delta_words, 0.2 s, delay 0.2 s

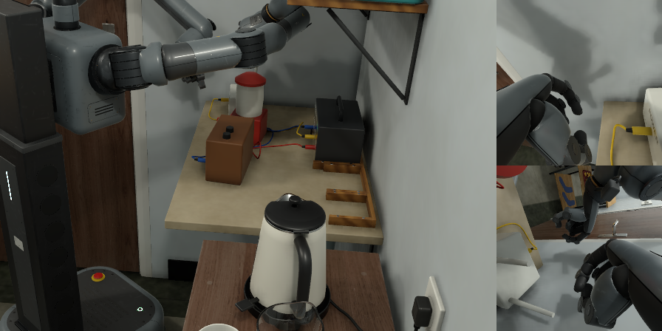R 33 564 1864, 0 78 63, -99 10 -12, 0, tips 13 47 102, 24 47 105, 6 44 63, -14 43 57. L -130 696 1830, 29 94 17, 48 1 -88, 11, tips 17 -27 108, 26 -66 109, 6 -44 75, -13 -40 67. Base. Camera 798, 2 48 88, 100 -5 0

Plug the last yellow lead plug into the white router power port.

R right 0t503500500i500500499m500500505r500498503 L left 3 up 2 near 2 open 1t499500500i500500500m500500500r500500500 B500500500
